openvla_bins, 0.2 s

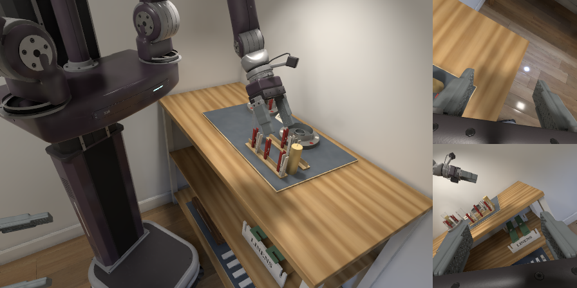R -288 174 420, 93 -13 34, 30 82 -49, 94. L 160 -48 653, 35 94 1, -70 27 -66, 82. Base. Camera 1408, 2 -82 -57

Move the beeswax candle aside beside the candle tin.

128 128 128 128 128 128 255 141 131 147 146 107 125 212 128 128 128
